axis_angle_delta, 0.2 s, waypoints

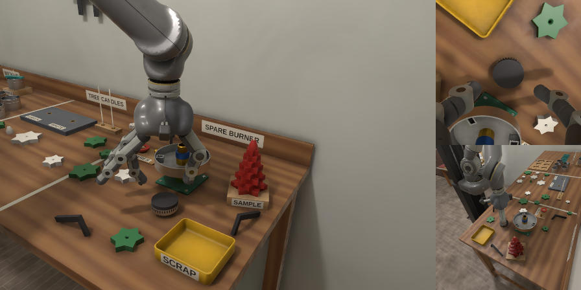R 464 -162 891, -1 2 -100, -68 74 2, 74, tips 0 -50 176, 30 121 160, 0 47 178, -30 121 160. Camera 65 -576 1239, 74 52 -43, 59 -80 5

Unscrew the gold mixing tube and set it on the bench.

position: 2.6 1.3 3.7; rotation: -0.14 0.09 -0.99 3.1; gripper: 7.4; thumb: 0.0 0.1 0.0; index: 0.0 0.3 -0.2; middle: 0.0 0.0 0.0; ring: 0.0 0.3 -0.2
